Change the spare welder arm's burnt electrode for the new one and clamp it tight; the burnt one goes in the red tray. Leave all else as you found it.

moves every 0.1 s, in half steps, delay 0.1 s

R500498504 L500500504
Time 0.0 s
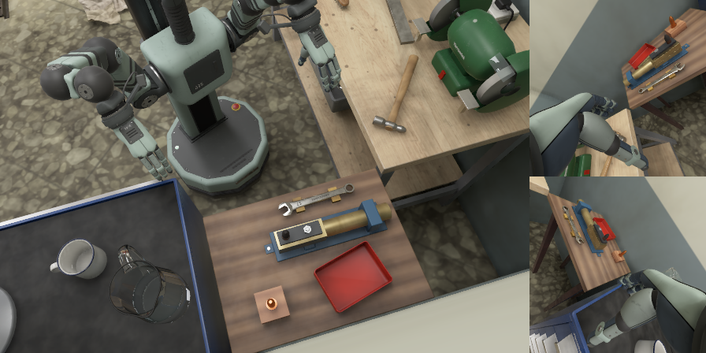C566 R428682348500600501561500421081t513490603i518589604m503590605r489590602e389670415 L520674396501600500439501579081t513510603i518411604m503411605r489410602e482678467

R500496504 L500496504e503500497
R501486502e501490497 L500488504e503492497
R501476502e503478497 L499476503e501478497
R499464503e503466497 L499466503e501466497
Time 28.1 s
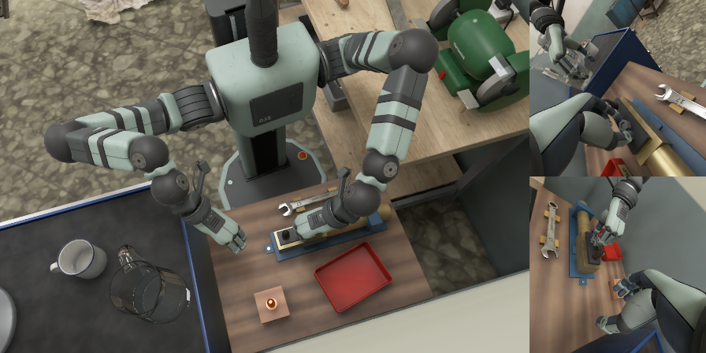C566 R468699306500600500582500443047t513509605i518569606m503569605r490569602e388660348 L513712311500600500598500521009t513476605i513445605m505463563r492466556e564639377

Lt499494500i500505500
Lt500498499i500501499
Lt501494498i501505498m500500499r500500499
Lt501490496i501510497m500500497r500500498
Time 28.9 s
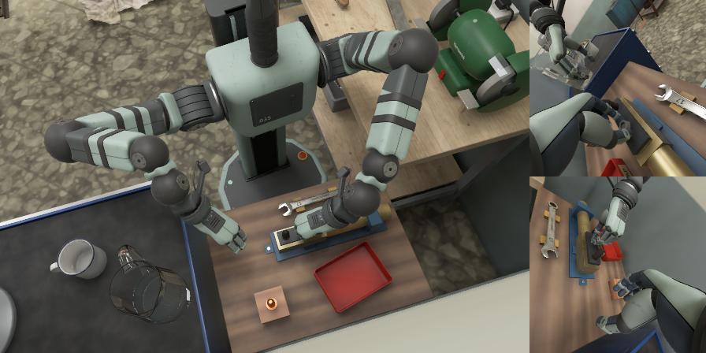C566 R468699306500600500582500443047t513509605i518569606m503569605r490569602e388660348 L513712311500600500598500521005t513473604i513448606m505463559r492466553e563639377

Lm500500497r500500498
L502500504500492500500
L502500504500454500500i501511496m500500498r500500498
L502498504500414500500m500500498r500499498
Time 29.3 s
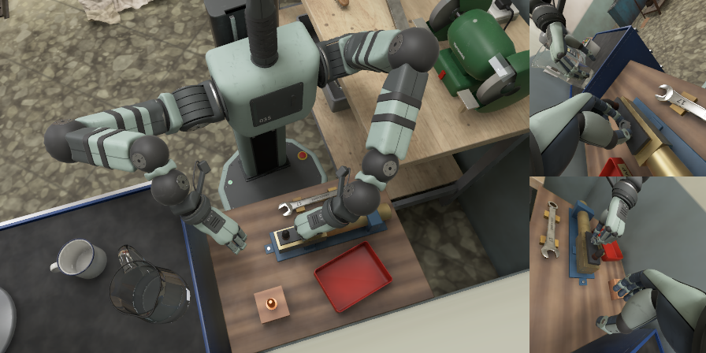C566 R468699306500600500582500443047t513509605i518569606m503569605r490569602e388660348 L513712311500600500596500527005t513473604i513448606m506463556r492466551e564639377

L504498505500396500500e483460545
L504498505499392498500m500500498r500499498
L503498503499392498500
L503498503497400499500
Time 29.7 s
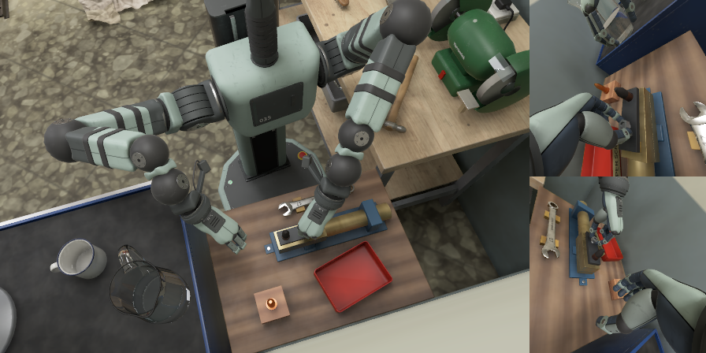C566 R468699306500600500582500443047t513509605i518569606m503569605r490569602e388660348 L513711312500600500550500587004t513472604i513448605m506463554r492465548e559630387

L503494503497436499500
L503490503500476500500m500499499r500499499
L503488503
L503486503
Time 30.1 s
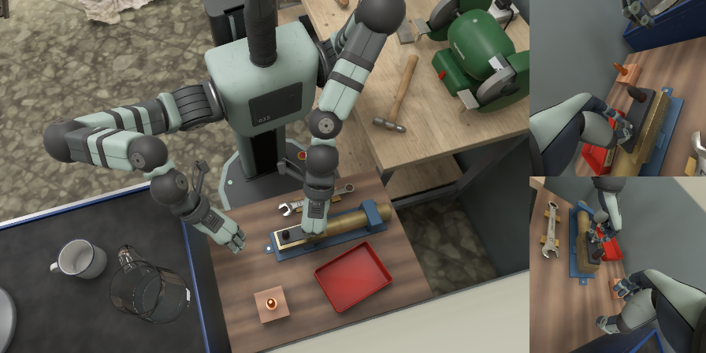C566 R468699306500600500582500443047t513509605i518569606m503569605r490569602e389659348 L514710312500600500513500599005t513472604i513448605m506462553r492465547e548626390

L501488502
hold
hold
hold
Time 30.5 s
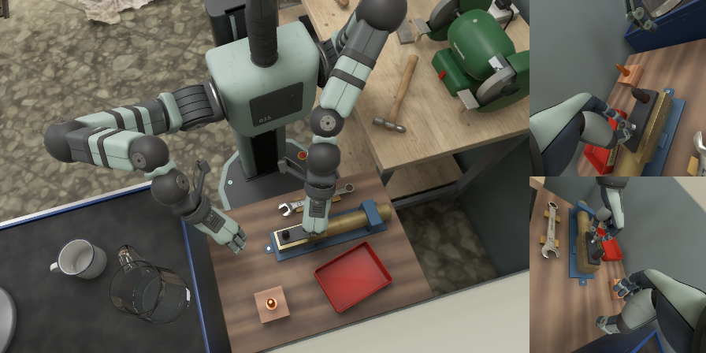C566 R468699306500600500582500443047t513509605i518569606m503569605r490569602e389659348 L514708312500600500514500599005t513472604i513448605m506462552r492464547e548626391

L502500504
hold
R515498504500506500500 L502486504
R540498506500520500500 L502460504
R561498510500530500500 L514450507500504500500
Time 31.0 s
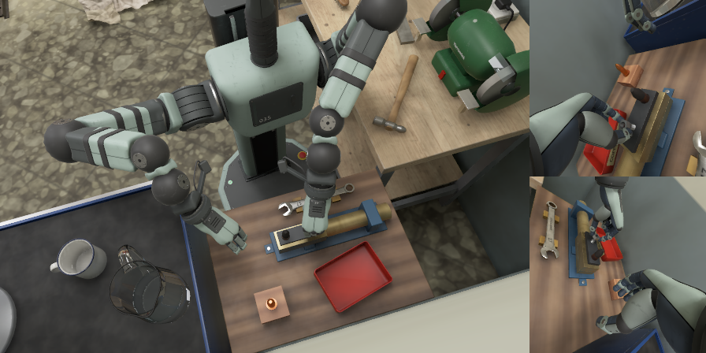C566 R469699306500600500581500442047t513509605i518569606m503569605r490569602e389659348 L514708312500600500514500599005t513472604i513448605m506462552r492464547e548625392

R569498511500532500500 L536458512498508501500
R568498509500532500500 L560474517500514500500
R567498507499534498500 L580488521500518500500
R565498508499534498500 L588498524500520500500
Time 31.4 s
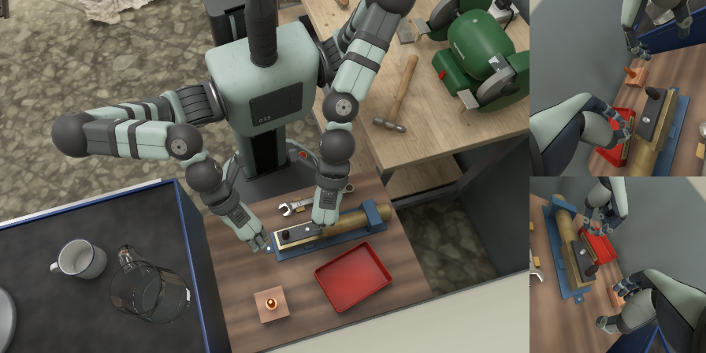C566 R483699308500600500566501425047t513509605i518569606m503569605r490569602e402646345 L521699314500600500519500598005t513472604i513448605m506462552r492464547e554623398

R563498509500534500500 L589500526500522500500e581514529
R563498509500532500500e599460490 L590498525500522500500
R565498508500532500500e600468494 L592500524501522502500
R561502508499530498500 L590498525500522500500
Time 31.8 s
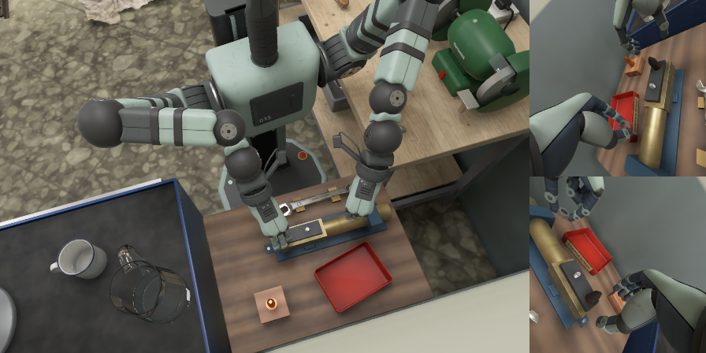C566 R497699309500600500545500411047t513509605i518569606m503569605r490569602e422636343 L540699319500600500535500594005t513472604i513448605m506462552r492464547e571626405

R552510507497528499500 L589498526500520500500
R536524506498520501500 L566498520500516500500
R517544503500510500500 L531498510
R500542500
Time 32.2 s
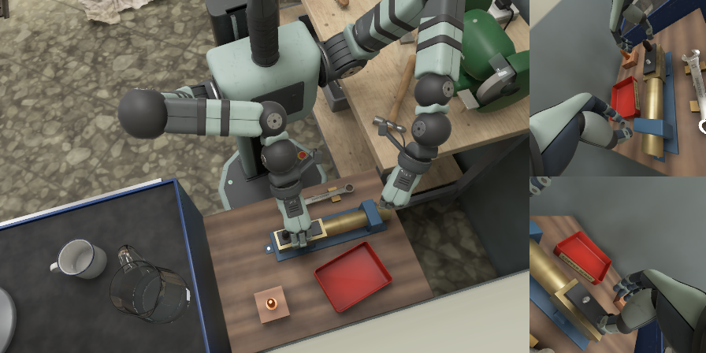C566 R509702311500600500527500404047t513509605i518569606m503569605r490569602e440632344 L559699324499600500548501588005t513472604i513448605m506462552r492464547e582630413

R494522501
R496504502
hold
hold
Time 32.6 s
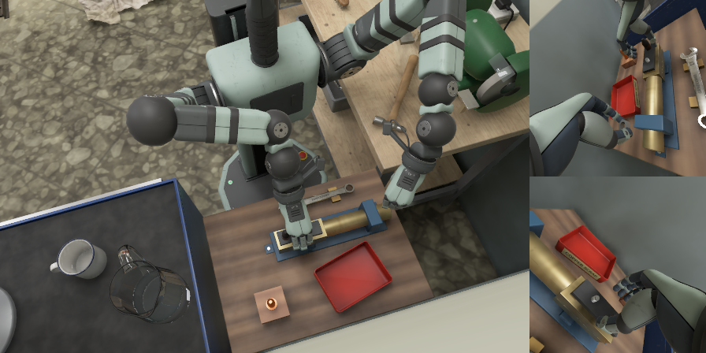C566 R509708311500600500525500403047t513509605i518569606m503569605r490569602e443633342 L559699324500600500549500587005t513472604i513448605m506462552r492464547e583630413

R497514503
R494528505
R495532504
R497530503
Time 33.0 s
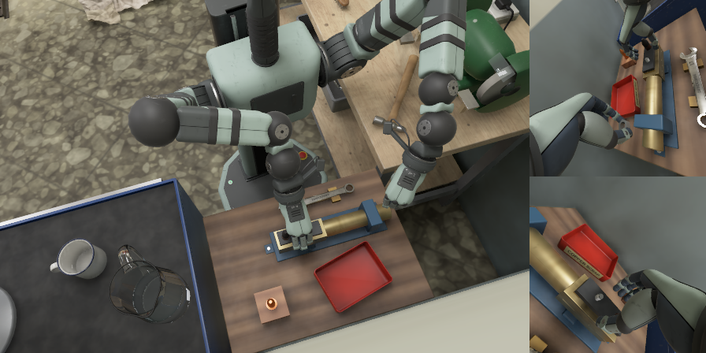C566 R509711311500600500525500403047t513509605i518569606m503569605r490569602e443634341 L560699324500600500549500587005t513472604i513448605m506462552r492464547e583630413

R498518501
hold
hold
Rt500501500i500499500m500498500r500498500
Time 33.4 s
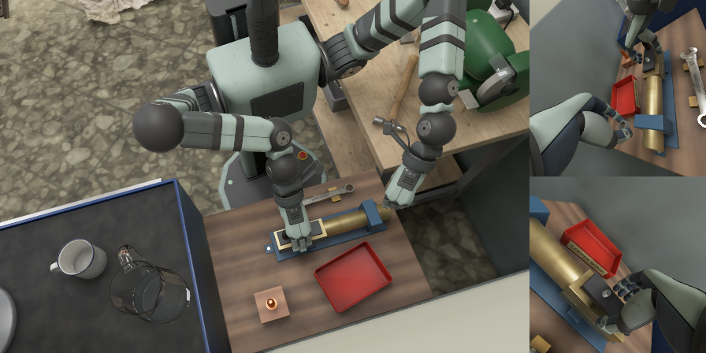C566 R509715311500600500525500403047t513509605i518569606m503569605r490569602e445636339 L559699324500600500548500587005t513472604i513448605m506462552r492464547e583630413

Rt500505500i500495500m500495500r500495500
Rt500508500i500492500m500492500r500492500
Rt500510500i500490500m500490500r500490500 Lt500490497i502512496
Rt500504500i500495500m500495500r500495500
Rt500504500i500495500m500499500r500496500
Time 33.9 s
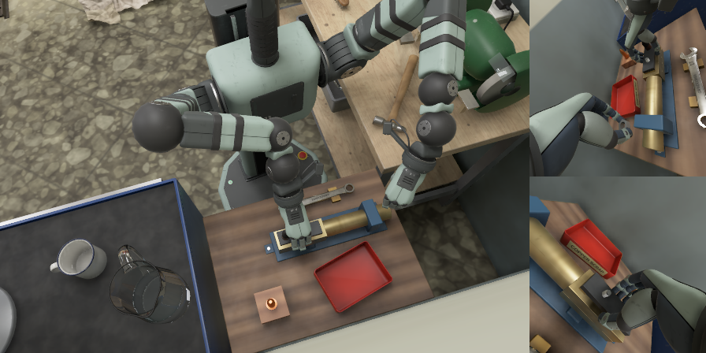C566 R509715311500600500525500403033t513516605i518562606m503562606r490562602e445636339 L559699324500600500549500587005t513472604i513448605m506462552r492464547e583630413

Rt500509498i500495499m500498499r500498499
Rt501518495i500490497m500495498r500497499
Rt502526491i499486495m500492497r500496499
Rt502525492
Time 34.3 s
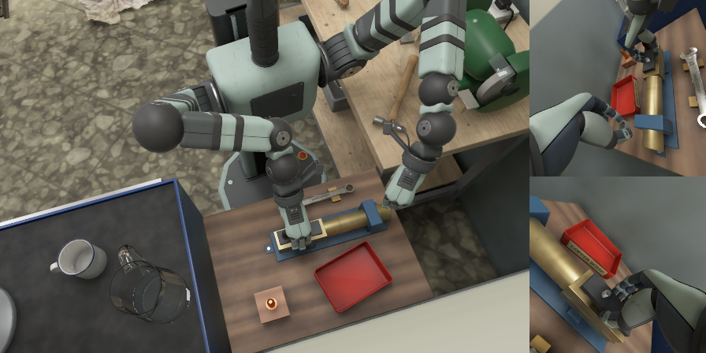C566 R509715311500600500525500403028t513519604i518559605m503560605r489560602e445636339 L559699324500600500548500587005t512472604i513448605m506462552r492464547e583630413

Rt502525492i500485496m500491498
Ri500484496
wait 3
R497498503
R495500502
hold
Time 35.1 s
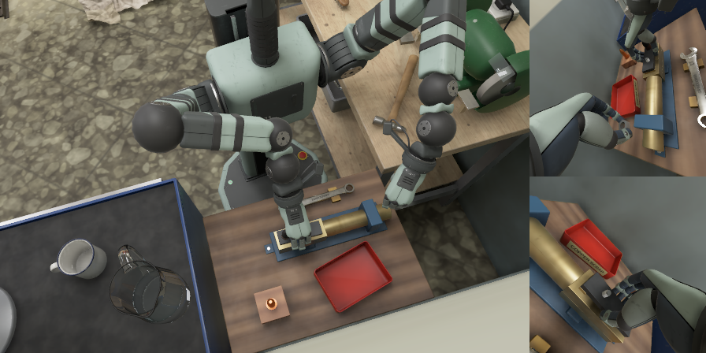C566 R509715311500600500525500403028t513519604i517559605m503559605r489559602e445636339 L559699324500600500548500587005t512472604i513448605m506462552r492464547e583630413

hold
Lt502489497
hold
R497490503
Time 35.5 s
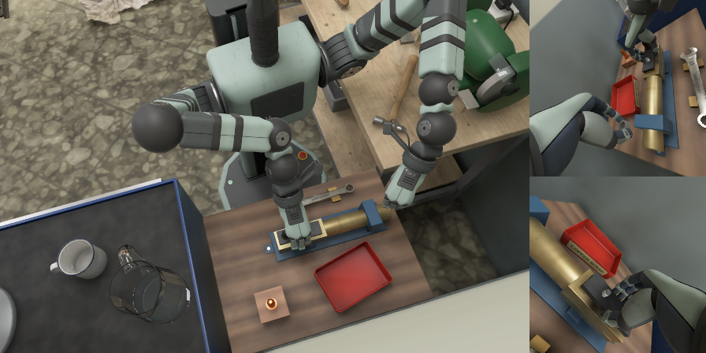C566 R509715311500600500526500403028t513519604i517559605m503559605r489559602e444636339 L560699324500600500548500587005t513473604i513448605m506462552r492464547e583630413

R497476503
R496460502
R496446502e486490513
R495438502
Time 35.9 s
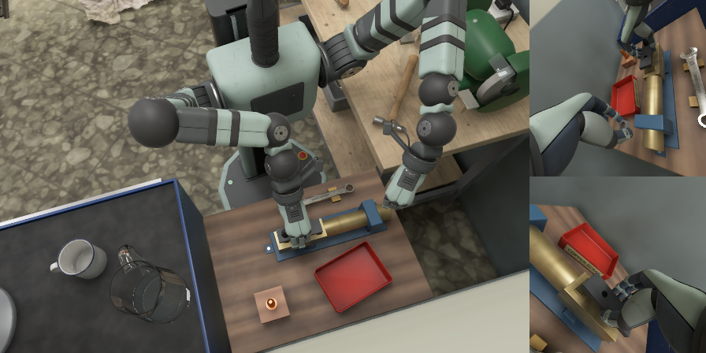C566 R509710311500600500526500403028t514519604i517559605m503559605r489559602e443634341 L559699324500600500549500587005t513473604i513448605m506462552r492464547e583630413

R492434501
R472448495t500524492i500485496
R439470486
R412490480
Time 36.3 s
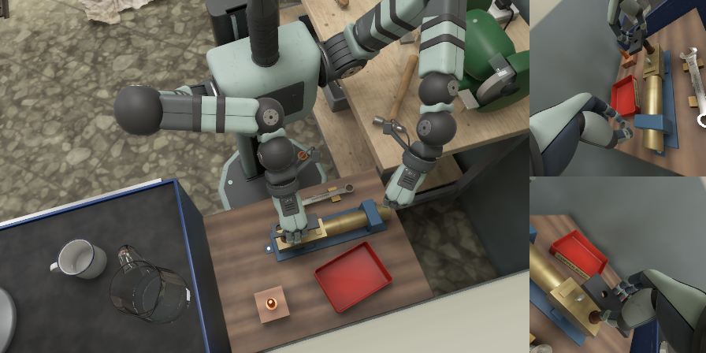C566 R504698310500600500525500403028t513519604i518559605m503559605r489559602e437631345 L560699324500600500549500587005t513473604i513448605m506462552r492464547e583630413

R400496477
R398498478e403536500
R398498478
R412510480
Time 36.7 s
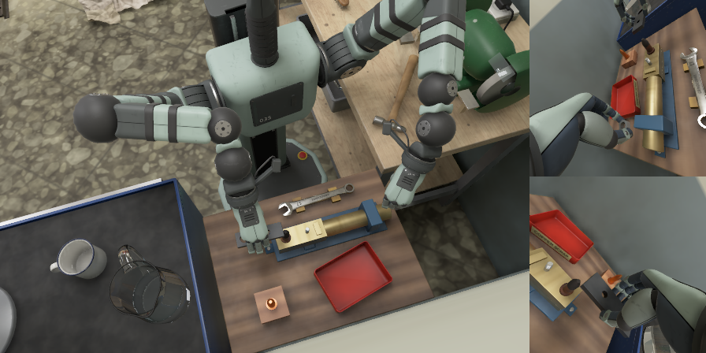C566 R483697305500600500525500403028t513519604i518559605m503559605r489559602e417636346 L559699324500600500549500587005t513473604i513448605m506462552r492464547e583630413

R440530488
R466554493
R487572499
R499580503
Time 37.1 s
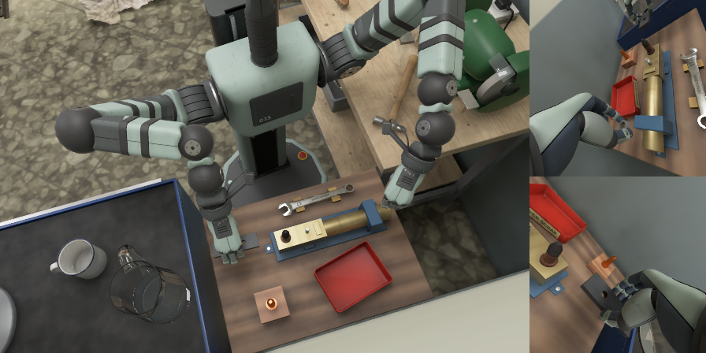C566 R471706301500600500525500403028t513519604i518559605m503559605r489559602e404645345 L559699324500600500548500587005t513473604i513448605m506462552r492464547e583630413

R502582504t499524492i499486496m501493497
R502578504
R499568503
R499552503e506528473
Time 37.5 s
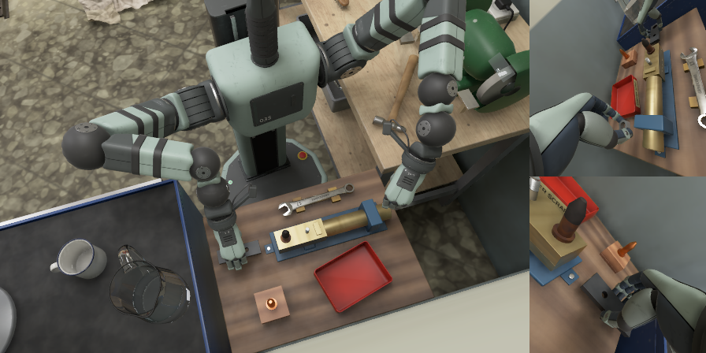C566 R471724301500600500525500403028t512519604i517559605m504559605r489559602e405650339 L559699324500600500548500587005t513473604i513448605m506462552r492464547e583630413

R501534502
R502520504t500513497i500492498m500496499r500498500
R500506504t501500500i500499500m500499500r500499500
Rt500499500i500501500m500501500r500501500
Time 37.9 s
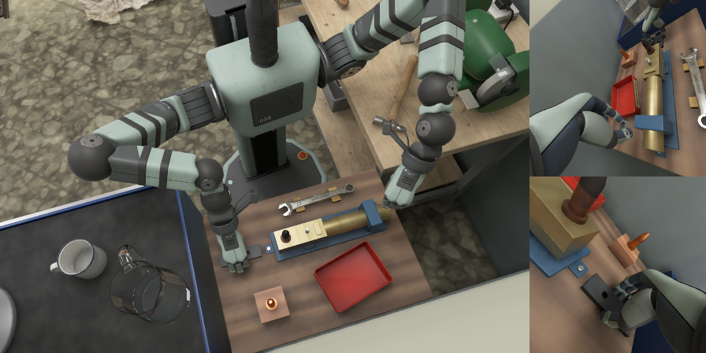C566 R471731301500600499525499403030t512518604i517560605m503560605r489560602e407654335 L559699324500600500549500587005t513473604i513448605m506462552r492464547e583630413

R499500503i500501500
Ri500501500m500501500r500502500
Rt500499500i500502500m500501500
Rt500495500i500506500m500505500r500505500
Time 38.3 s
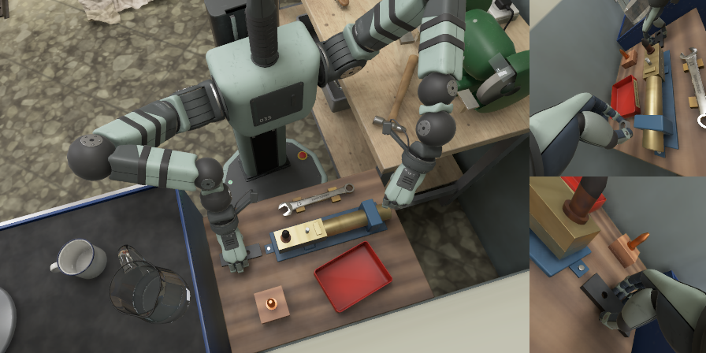C566 R471731302500600500525500403032t512516604i517561605m504561605r489561602e406654335 L559699324500600500548500587005t513473604i513448605m506462552r492464547e583631413

Rt500491500i500510500m500508500r500508500
Rt500490500i500511500m500508500r500508500
Rt500492500i501509500
Rt500497500m500504500
